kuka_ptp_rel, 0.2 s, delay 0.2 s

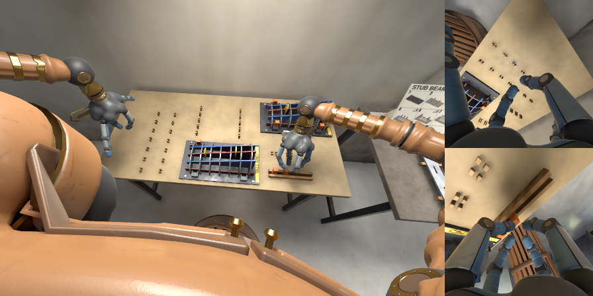R joints 42 75 -112 101 92 -90 -130, 494 -184 98, -46 -10 -88, -86 -19 47, 28, tips 0 -24 178, 25 0 179, 0 24 178, -25 0 179. L joints 94 109 -121 124 89 -54 -52, 408 570 216, 0 0 -100, -21 98 0, 13, tips 0 17 179, 146 0 158, 0 -16 178, -146 0 157. Torso joints 482. Base. Head 17 62. Camera 97 21 867, 45 14 -88, 29 -96 0

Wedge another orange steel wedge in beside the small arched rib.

R: PTP_REL {A1 -0.15, A2 -1.08, A3 -0.86, A4 -1.11, A5 -1.08, A6 0.70, A7 -0.58}
R: GRIP(28.4)
L: GRIP(13.3)
